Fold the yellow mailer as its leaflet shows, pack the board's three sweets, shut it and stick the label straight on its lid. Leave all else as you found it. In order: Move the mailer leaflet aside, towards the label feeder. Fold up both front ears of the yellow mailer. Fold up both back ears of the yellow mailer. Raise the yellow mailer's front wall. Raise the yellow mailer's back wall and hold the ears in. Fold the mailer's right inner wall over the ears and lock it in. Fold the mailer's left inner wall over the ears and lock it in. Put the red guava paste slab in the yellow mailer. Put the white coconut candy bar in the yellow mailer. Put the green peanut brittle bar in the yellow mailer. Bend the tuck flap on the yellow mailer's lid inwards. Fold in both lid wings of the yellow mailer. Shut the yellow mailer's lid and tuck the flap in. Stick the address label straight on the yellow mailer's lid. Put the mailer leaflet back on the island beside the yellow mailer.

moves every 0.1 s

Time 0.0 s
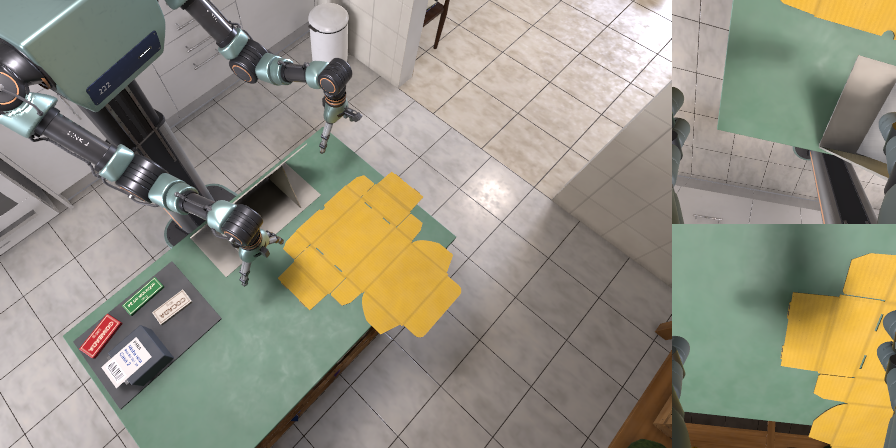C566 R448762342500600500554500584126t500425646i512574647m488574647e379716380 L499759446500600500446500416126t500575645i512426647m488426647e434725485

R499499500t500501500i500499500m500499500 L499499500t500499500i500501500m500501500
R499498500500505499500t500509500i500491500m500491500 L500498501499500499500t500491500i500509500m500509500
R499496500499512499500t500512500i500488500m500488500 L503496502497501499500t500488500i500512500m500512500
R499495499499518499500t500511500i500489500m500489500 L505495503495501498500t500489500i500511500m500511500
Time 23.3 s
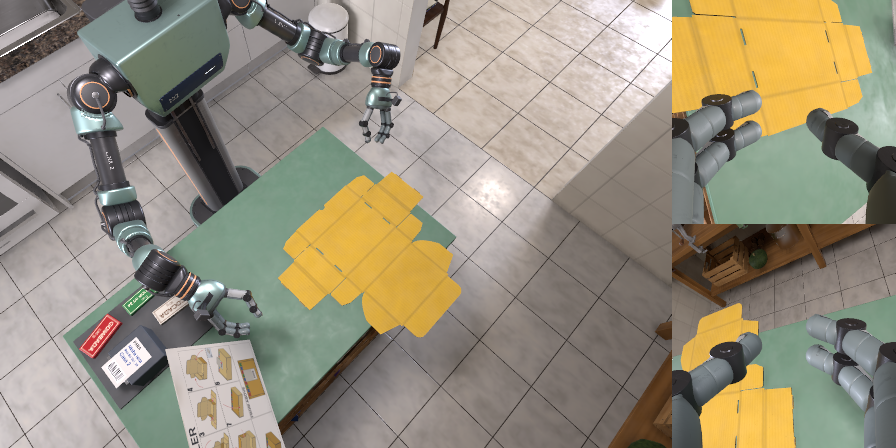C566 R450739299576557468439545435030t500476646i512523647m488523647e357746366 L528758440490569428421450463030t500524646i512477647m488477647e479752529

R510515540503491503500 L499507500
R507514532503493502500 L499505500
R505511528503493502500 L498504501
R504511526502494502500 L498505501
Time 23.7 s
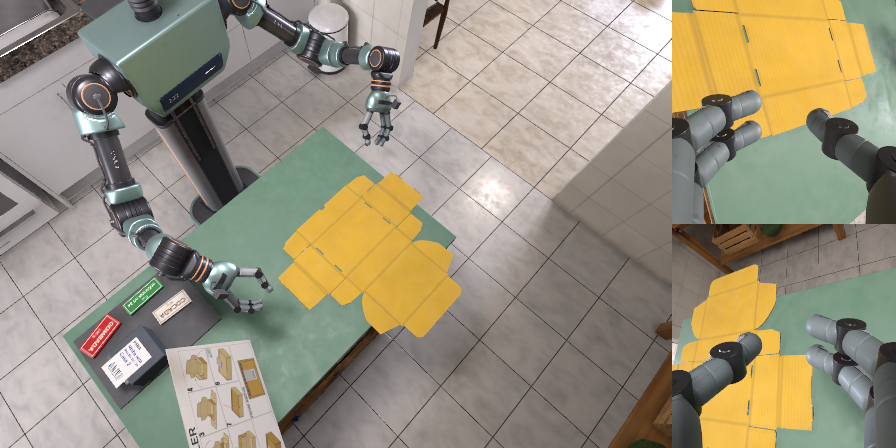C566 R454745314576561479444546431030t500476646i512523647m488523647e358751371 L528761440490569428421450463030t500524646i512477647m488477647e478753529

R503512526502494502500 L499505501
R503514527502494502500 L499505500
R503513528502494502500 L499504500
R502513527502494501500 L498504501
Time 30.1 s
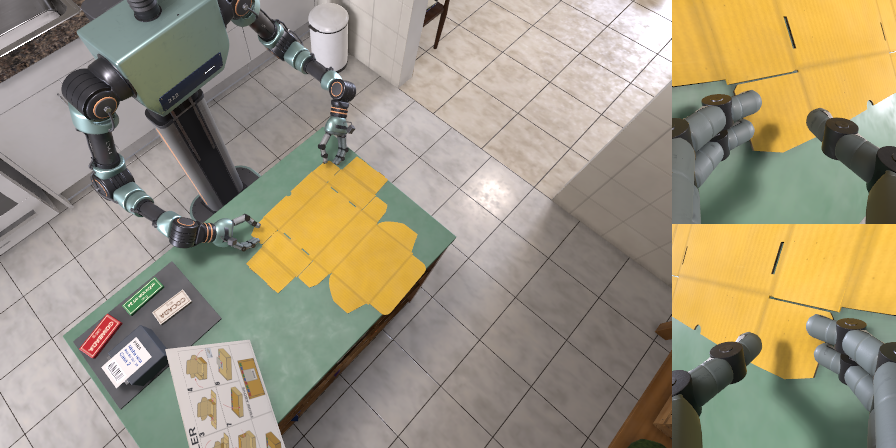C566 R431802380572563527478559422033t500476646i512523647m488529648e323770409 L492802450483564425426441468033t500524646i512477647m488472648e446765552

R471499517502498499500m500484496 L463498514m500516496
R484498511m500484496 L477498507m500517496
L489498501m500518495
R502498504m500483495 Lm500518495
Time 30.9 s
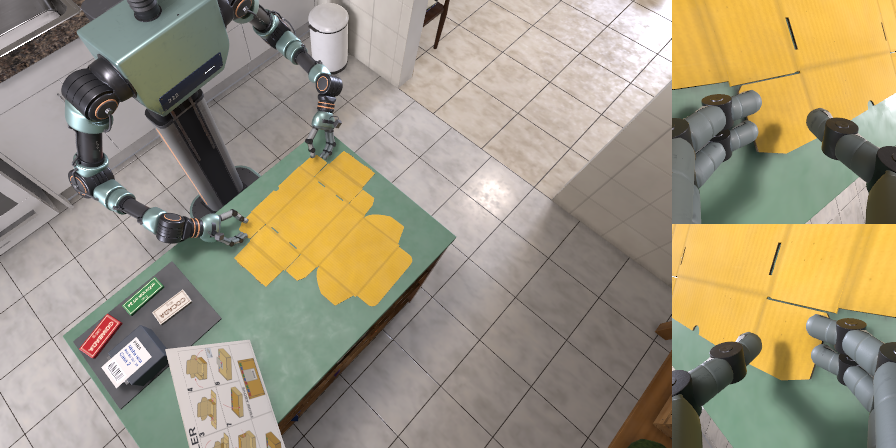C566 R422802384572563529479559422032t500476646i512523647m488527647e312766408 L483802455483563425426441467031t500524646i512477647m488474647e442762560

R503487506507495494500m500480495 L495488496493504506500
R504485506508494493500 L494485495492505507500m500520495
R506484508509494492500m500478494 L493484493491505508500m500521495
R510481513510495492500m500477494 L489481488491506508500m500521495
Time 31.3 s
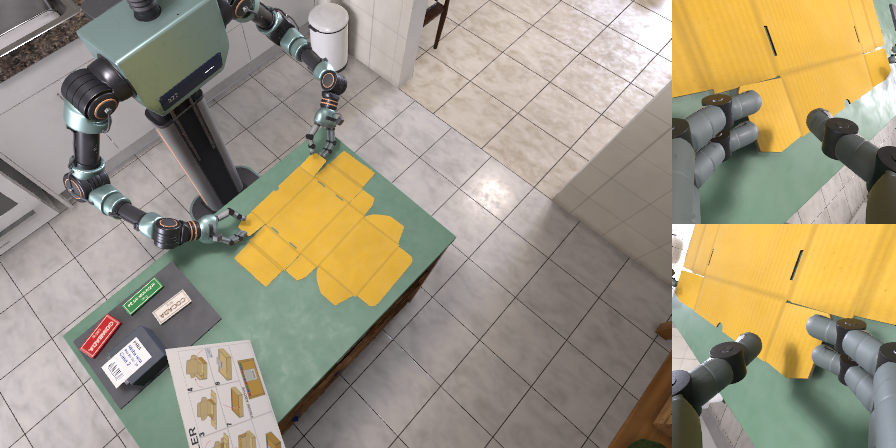C566 R422797384574556538488565425031t500476646i512523647m488526646e311763403 L483797455475556421428435476031t500524646i512477647m488476645e446759561

R514480519509495493500m500478495 L484481484492505508500m500520496
R516481520 L483482482m500509498
R515484519m500497500 L483485483m500502500
R515491520m500503502 L482491482m500497502
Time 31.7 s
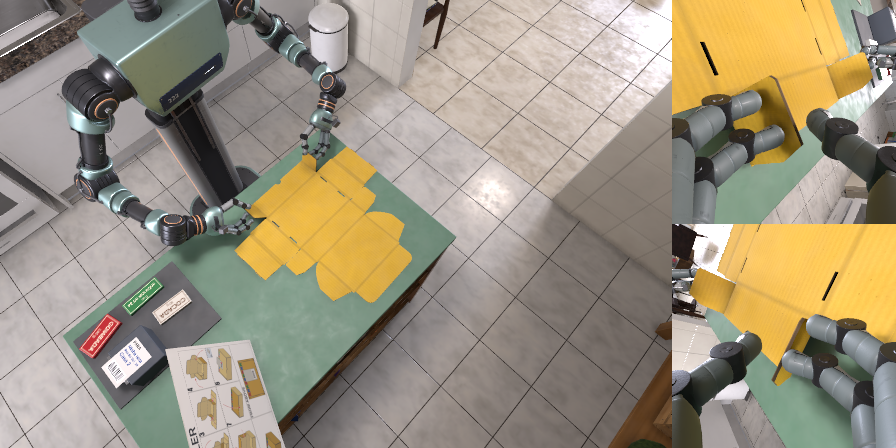C566 R429790391575549545495571430021t500476646i512523647m488506641e317768407 L476790448468549419432428484022t500524646i512477647m488493642e443764556

R517498522m500507503 L481498480m500494503
R521504525m500510504 L478504476m500491503
R522510526m500511504 L478509474m500490503
R519515524m500511503 L480514477m500490502
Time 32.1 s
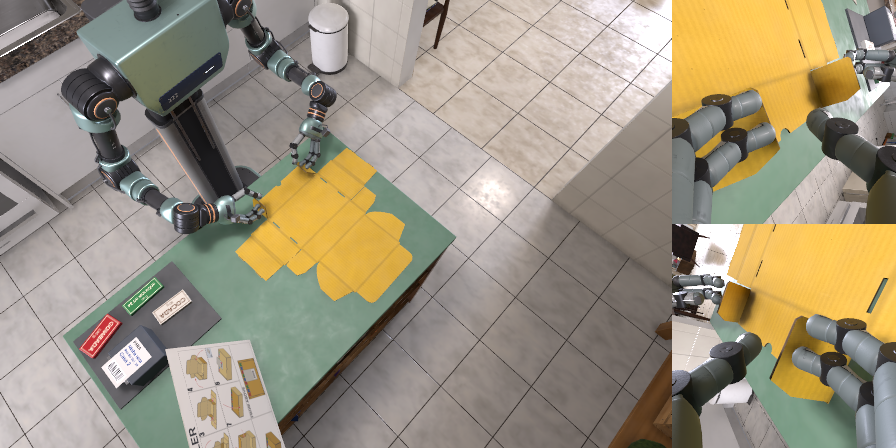C566 R437791401575548545496572430025t500476646i512523647m488514645e329774421 L468791438468549419432428484026t500524646i512477647m488485645e432772542

R514518519m500510502 L484517483m500491502
R509518513m500509501 L488519489m500492501
R505517508m500507501 L492517493m500493501
R502513505m500506501 L495513496m500495500
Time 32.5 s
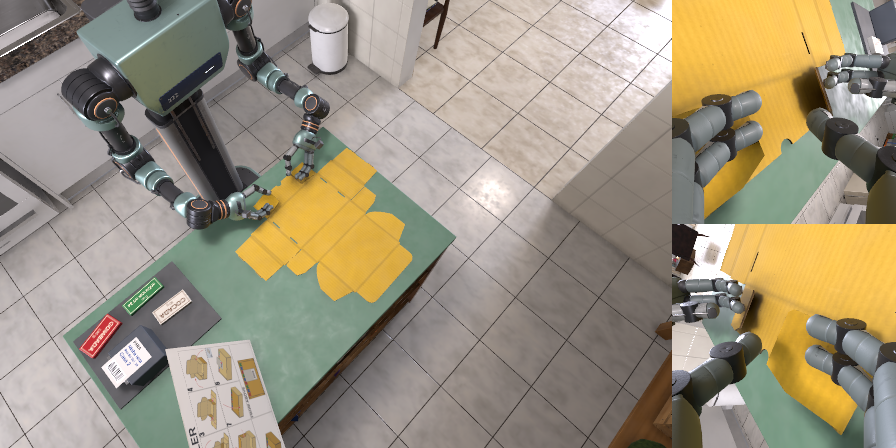C566 R442799407575548545496572430030t500476646i512523647m488523647e336775431 L463799432468549419432428484030t500524646i512477647m488477647e423774533

R501509502 L498508499
R500504501
R499497500 L499499501
R497486498 L501488503
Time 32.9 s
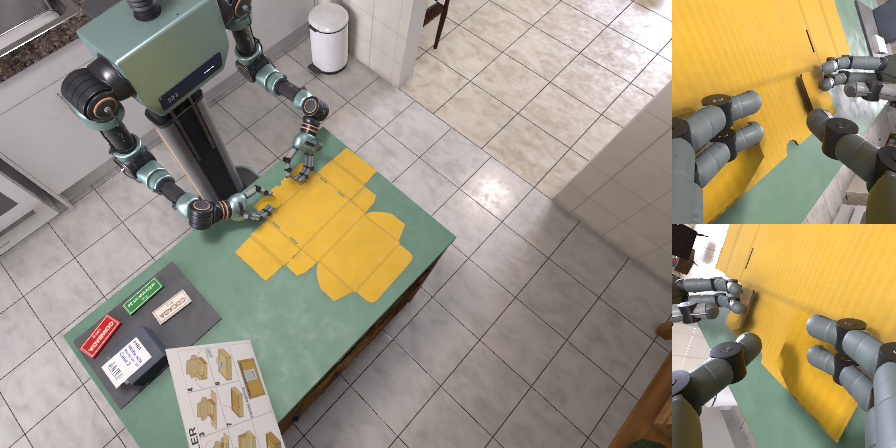C566 R442801407575548545496572430030t500476646i512523647m488524647e337775432 L463800432468549419432429484030t500524646i512477647m488478646e423775533

R494475494 L504477506
R490468489m500501500 L509469512m500497501
R486468485 L512468517m500499501
R482468481m500497500 L516468521m500502500
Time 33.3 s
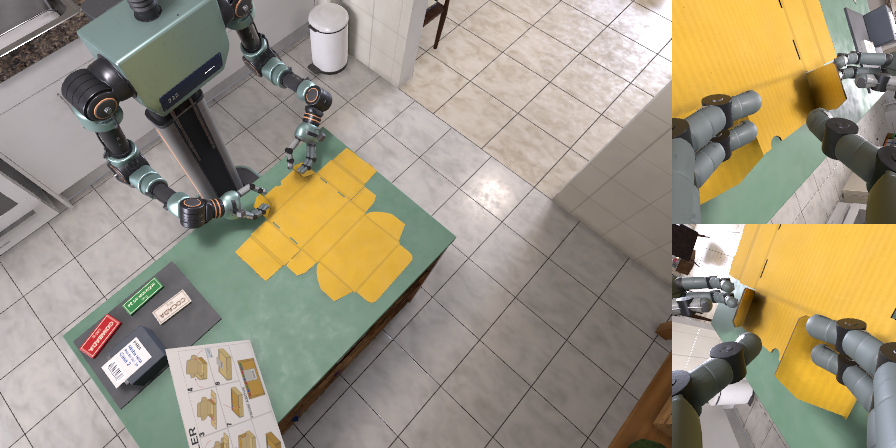C566 R438790403575549545495572430031t500476646i512523647m488526647e332775424 L466789436468549419432428484032t500524646i512477647m488473647e430773540

R484478476500500502500m500497499 L522477519502500500500m500503500
R492498468498501508500 L532498513508499498500
R501518462496501513500 L540518506513498497500m500502500
R504524458496502516500 L544525503516498498500
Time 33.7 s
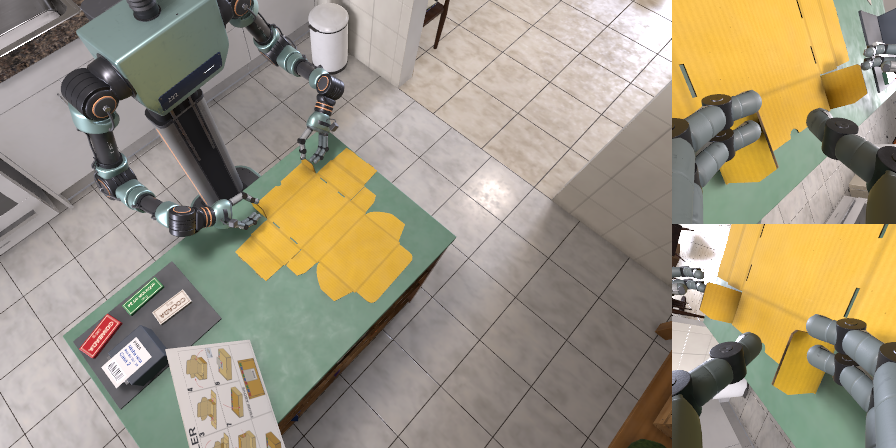C566 R435788391570557543488569428030t500476646i512523647m488523646e329772409 L478788442470557424431432476031t500524646i512477647m488476647e444769545

R503523457496502517500 L545523504517498498500
R500519457496503518500 L545519507518497498500
R498514459496504518500 L541514509518496499500
R495510460497504518500 L539509511518495500500
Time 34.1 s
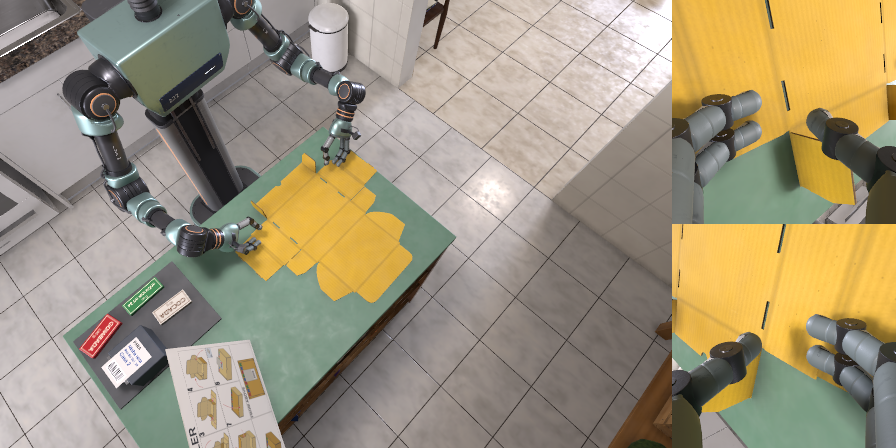C566 R435797373555575537469560426030t500476646i512523647m488523646e341770398 L497797444473575439431441458030t500524646i512477647m488477647e455768533

R494506460498505518500 L537506511518495501500
R493503461498505518500 L535503512518495502500
R493499463499505518500 L533500512518495503500
R491496465499506517500 L531496513518494503500
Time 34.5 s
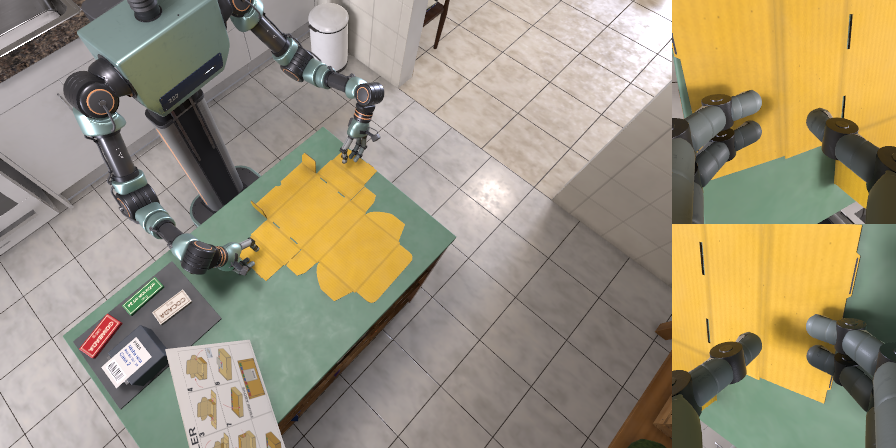C566 R432799357537587533450548428030t500476646i512523647m488523646e353766389 L512799449474587458437452440030t500524646i512477647m488477647e466764522

R492494471499505515500 L524494512515495502500
R494495485500503508500 L511495507508497501500
R497497496500501503500
R498499502
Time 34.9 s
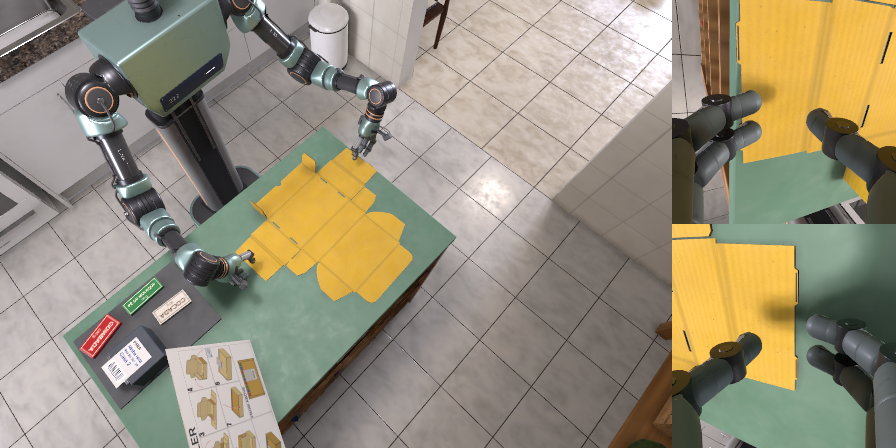C566 R430798348526591531441541431030t500476646i512523647m488523646e358762384 L519798453473591469441459430030t500524646i512477647m488477647e471761517

L499499501
hold
hold
hold
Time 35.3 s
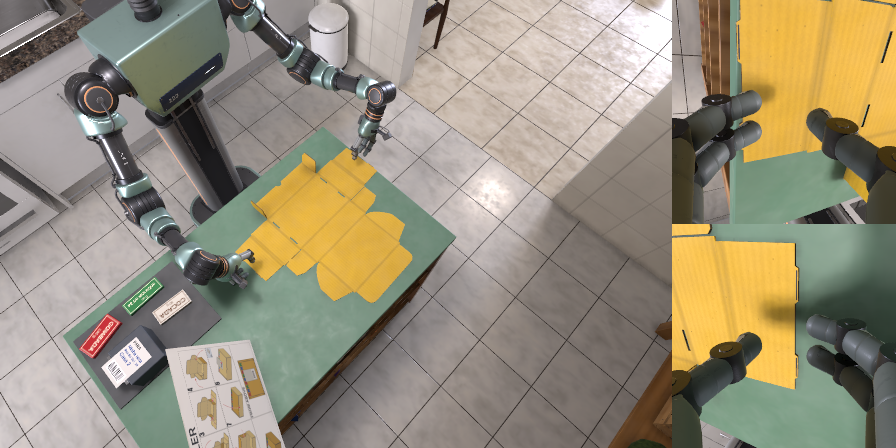C566 R430798349526591531441541430030t500476646i512523647m488523646e358762384 L519798453474591469441459430030t500524646i512477647m488477647e471761517

hold
R499499501
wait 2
R501513510500501500500 L502512504501502500500
R501524519500502500500 L504524507
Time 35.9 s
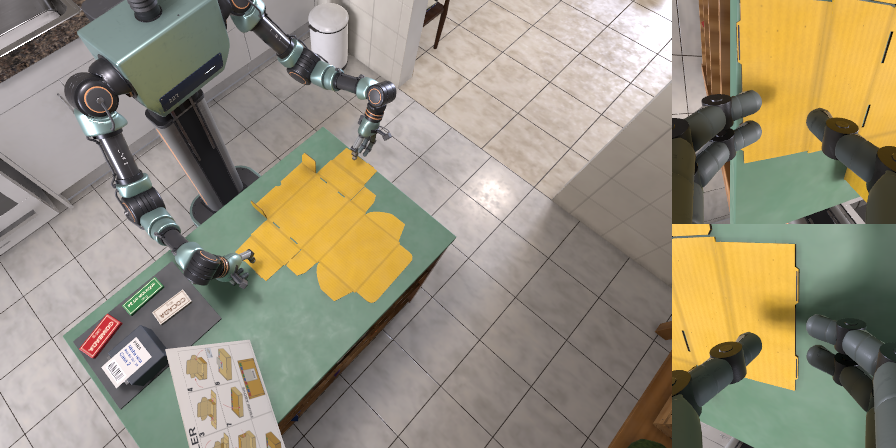C566 R430799350526591531441541431030t500476646i512523647m488523646e358763385 L519799453474591469440459431030t500524646i512477647m488477647e471761517

R501524518500502500500 L502524505500502500500
R501512509 L499513502
R503505505 L496505498
R504502505 L494501495m500499500
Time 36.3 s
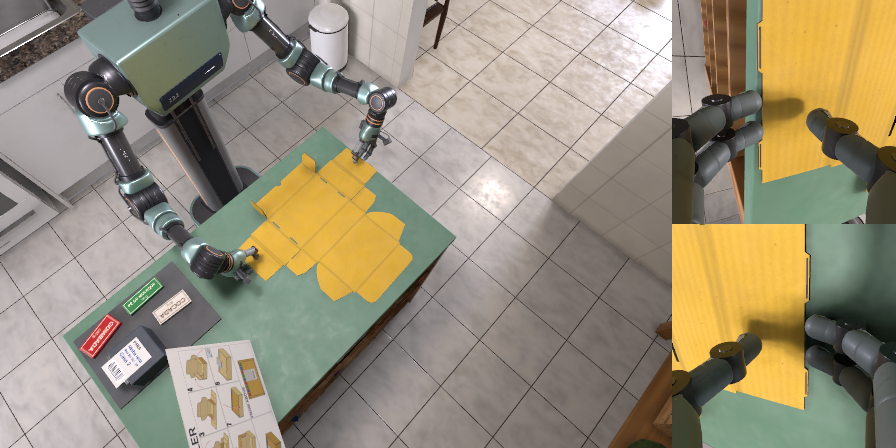C566 R431806355527591530439540432029t500476646i512522646m488522646e358766390 L519806454473591470439459432030t500524646i512477647m488479646e470761516

R505502506m500501501 L493501493
R505501506501500499500 L493501493499500501500
R503500503506500495500i500501501 L494499494494500505500i500505499m500499500
R501498499511499491500i500500501m500500501 L495497495489500510500
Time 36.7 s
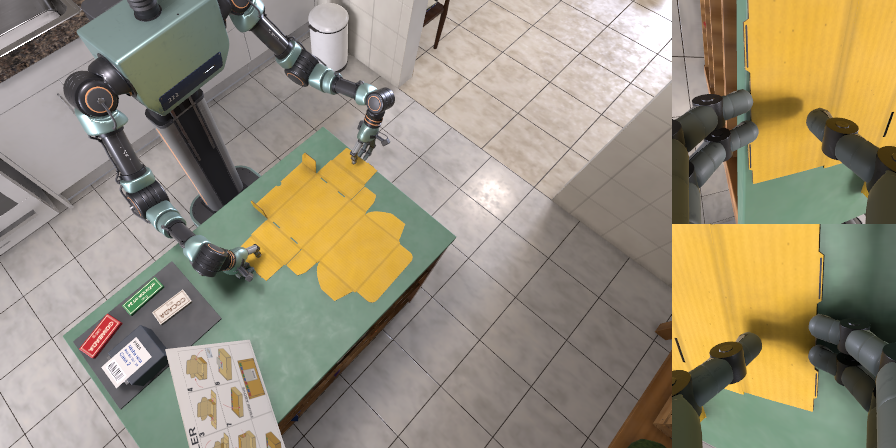C566 R433805356529590532440543432032t500476646i512525646m488525646e358766390 L518805453472591468440458432035t500524646i512470647m488474647e469762516

R499496496514499489500m500498501 L496496496486500513500i500510499m500503500
R499494495514500488500i500498501 L496495495486499513500i500512499m500505500
R498494495513501488500i500496500m500496500 L495493495486499512500i500515498m500507500
R498493495512501488500 L494493494486498512500i500518497m500509499
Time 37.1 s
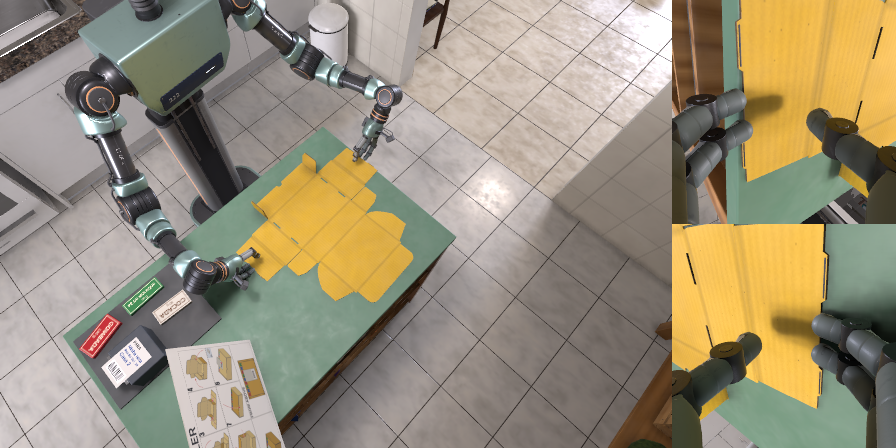C566 R433803355541578547448562442034t500476646i512527648m488527648e353763384 L519803454460579454449439440039t500524646i512466648m488470648e473759521

R497493495512501488500i500494499m500494499 L494492493486497511500i500521496m500511498
R498493495512502488500i500493499m500493499 L493492492486497511500i500524495m500513497
R498493495511503490500i500493498m500492498 L491491491486498510500i500527494m500515497
R499493496509502491500i500492498 L490490489488498509500i500531493m500516497
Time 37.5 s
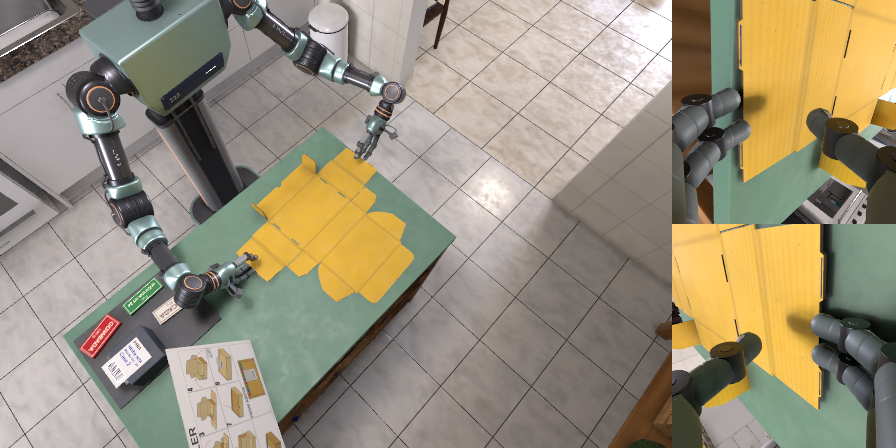C566 R432801352552564556456576453033t500476646i512526648m488527648e350761380 L520801454453566441459425448042t500524646i512462649m488469648e475757524

R500494497508502491500m500491498 L489490488488498509500i500535491m500518496
R501493499508502491500i500494498 L487489486488497508500i500539490m500519496
R503489504507503493500m500492499 L483484482489498507500i500542488m500519496
R508485511506502494500 L482483481492498506500i500508498m500520496
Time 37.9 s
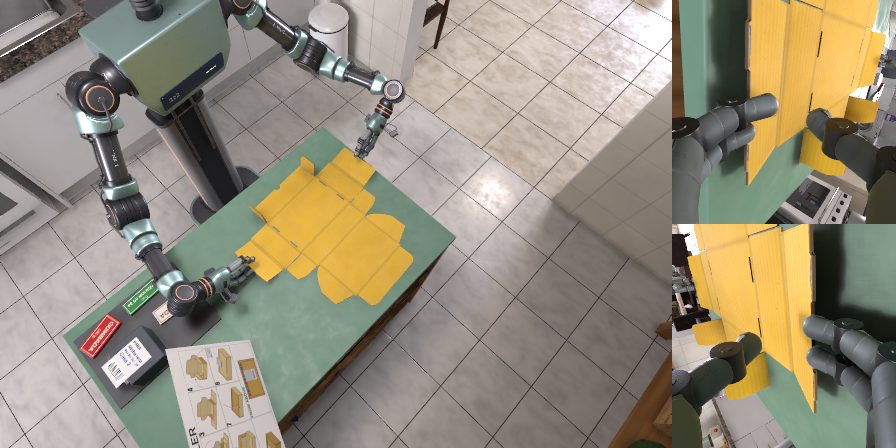C566 R431797350559554560462584461027t500476646i512519645m488522645e348759378 L518797452451556433466417455022t500524646i512493641m488477645e475757525

R512484516i500499500 L484483482494498505500i500487505
R510483511i500502501m500501501 L491485490i500481507m500499502
R499482498498501502500i500504501m500505501 L503483504501499499500m500490503
R490485489494501504500i500504501 L511485512505500495500i500493501m500488503
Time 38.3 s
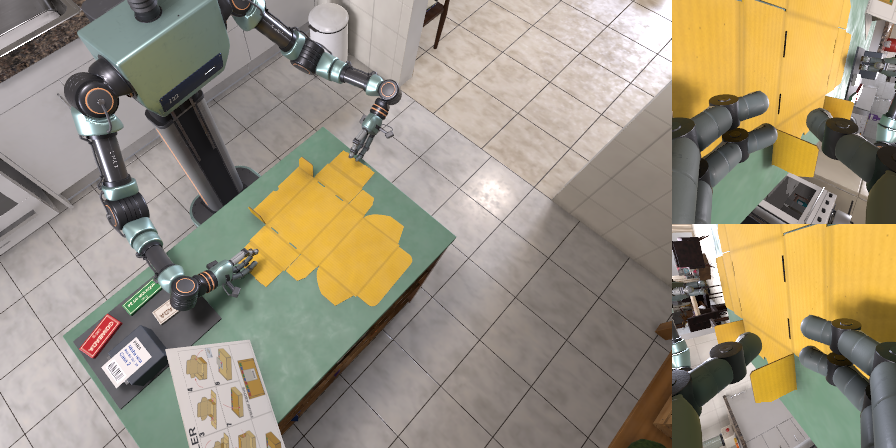C566 R435791353561552560463585464026t500476646i512520646m488519646e348760379 L515791448450552430470414458024t500524646i512480646m488486644e473758527

R496490485488500503500m500504501 L514489505505501489500m500491502
R507495485484498500500 L514494493503501484500
R516498486481498498500 L515498486501502481500
R517499487481498498500 L516498485501502480500
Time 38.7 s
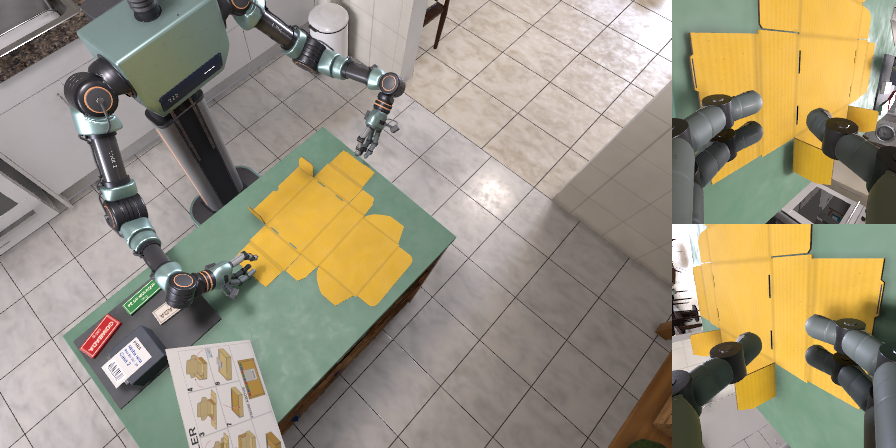C566 R436788347559564549463576446029t500476646i512522646m488522647e349759378 L521788447461564434453425454030t500524646i512477646m488478646e475757525

R517499488480498498500 L515498486501502480500
R518499489480498498500 L513499485501501480500
R523505495482501499500 L508505478502499482500
R530512502484504500500 L502512469502496484500
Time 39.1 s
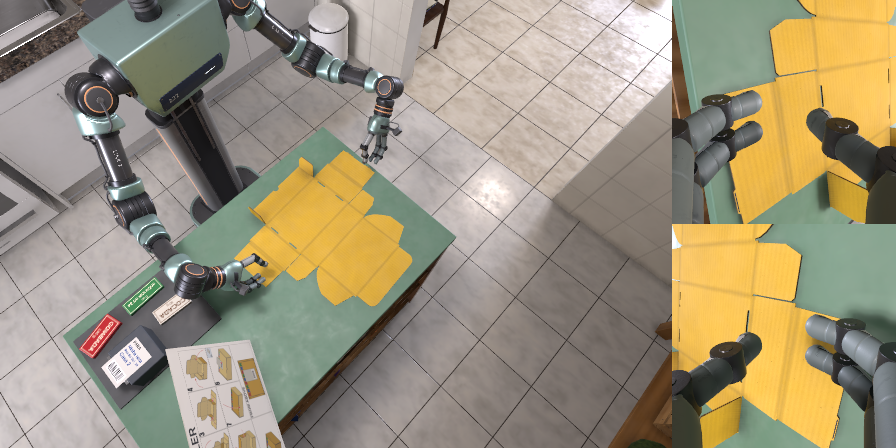C566 R445790342560574531465559428029t500476646i512522646m488522647e355760380 L527789440479574436434441453030t500524646i512477646m488478646e474758520

R535516506484506500500 L500516464502495485500
R535516506484506500500 L500517465503495485500
R535516506485506500500 L500516465503495485500
R532515505486505500500 L499515467503495485500
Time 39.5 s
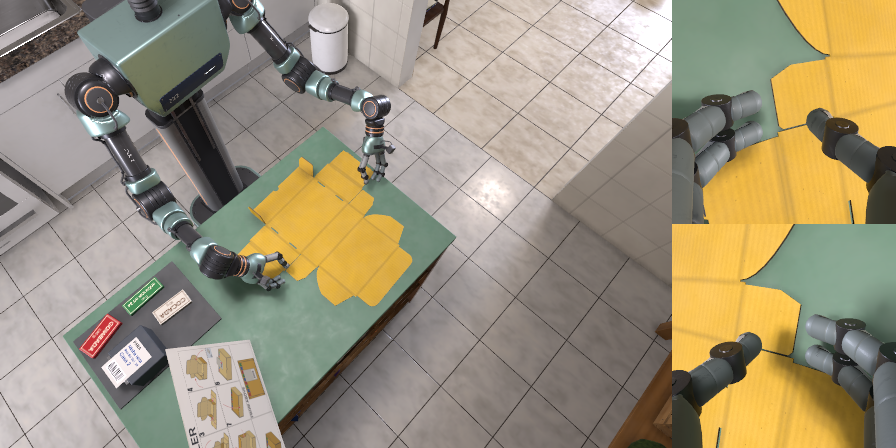C566 R460797344561578510459542419029t500476646i512522646m488522647e366765391 L528796425500579438427458447030t500524646i512477646m488478646e465763508

R520509503490503501500 L499509479502496490500
R508503502
hold
hold
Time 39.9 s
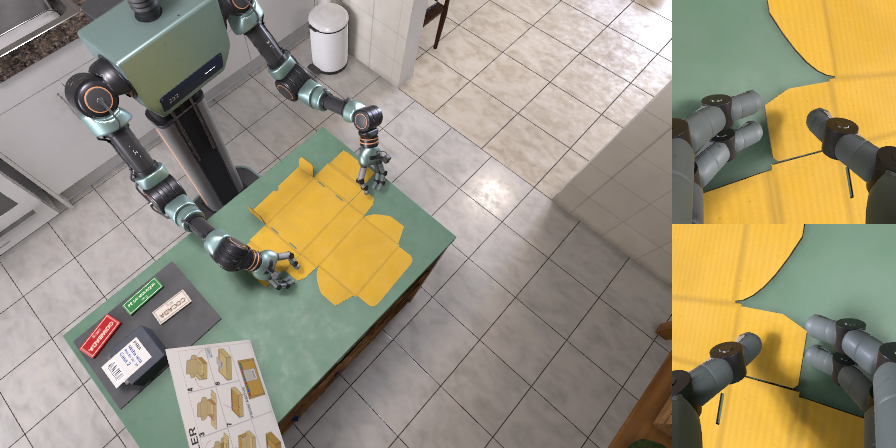C566 R465799344561579501456535417029t500476646i512522646m488522647e371766396 L529799419509579440425465444030t500524646i512477646m488478646e461765503

L499499501
hold
R499503501500501500500 L498503499
R500510501498502501500 L495510496501498499500
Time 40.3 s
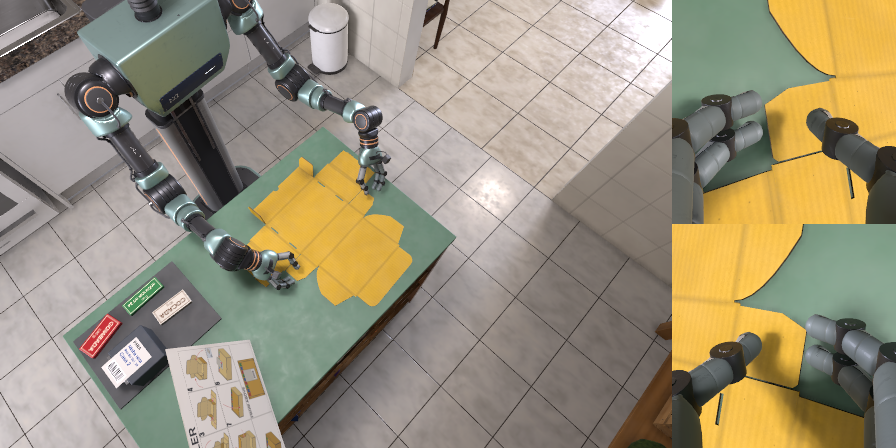C566 R465800344561579501456535417029t500476646i512522646m488522647e371766396 L528800419509579440425465443030t500524646i512477646m488478646e461765503

R501514502 L494513495502498498500
R502512503 L495512496
R503507504 L496507497
R504503506 L495504495
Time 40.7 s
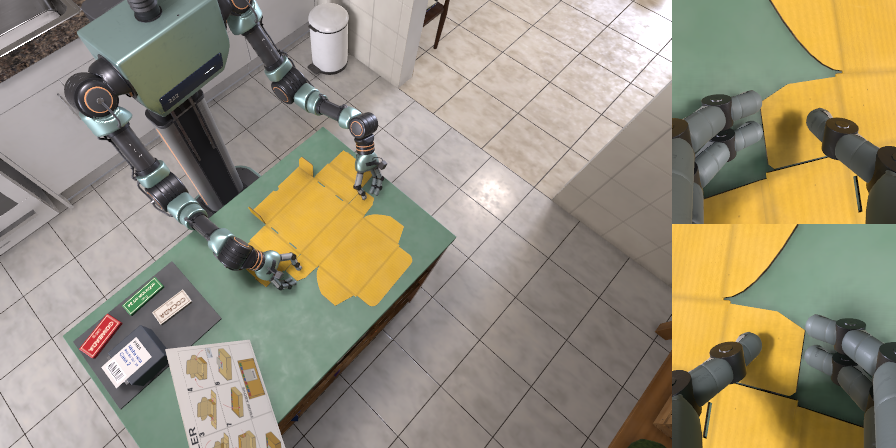C566 R466805345560580499455533417029t500476646i512522646m488522646e371766398 L527805417511580441426467442030t500524646i512477646m488478646e458766501

R505502508500500501500 L494501494
R505503508m500502500 L493501494
R504502506503498498500m500502501 L495501495498502502500m500499501
R501501504507495494500m500501501 L497501498493505506500
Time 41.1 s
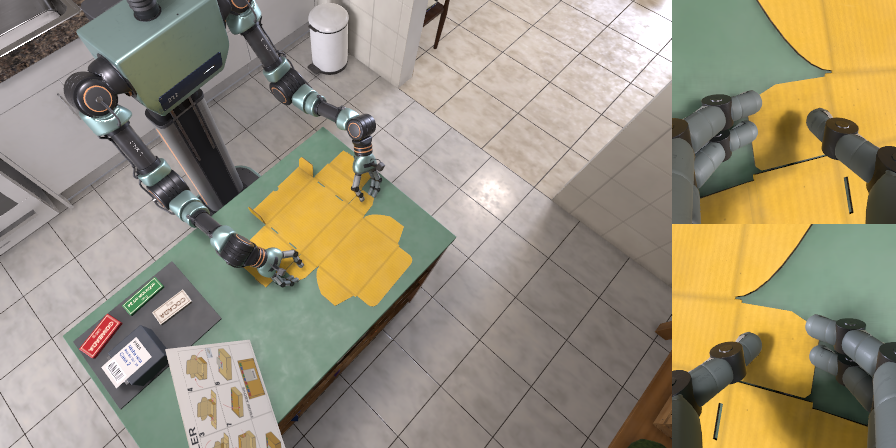C566 R468804347561579501456534417031t500476646i512522646m488526646e373766399 L525804415509579440425466443032t500524646i512477646m488474647e457766499

R499501501511492492500 L500500501490508510500
R499500499513491490500m500497501 L501500502488509511500m500504500
R498499499514491489500m500496500 L501498502487509512500m500505500
R498497500514490489500m500495501 L500496501486509512500m500506500
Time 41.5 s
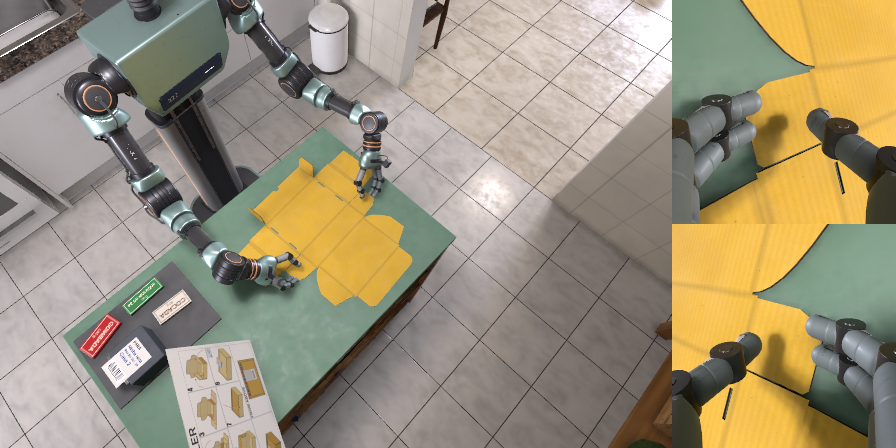C566 R466803346569569520472552420032t500476646i512522646m488527647e369764391 L525803417491569428425448459032t500524646i512477646m488472647e465763504

R499493501513491489500m500494500 L499492500487509511500m500507500
R501490502511493491500m500493500 L498489498490507509500m500509499
R502487504509494492500m500490499 L496486497491506507500m500512498
R503484506507494493500m500487498 L495484497492506506500m500514497
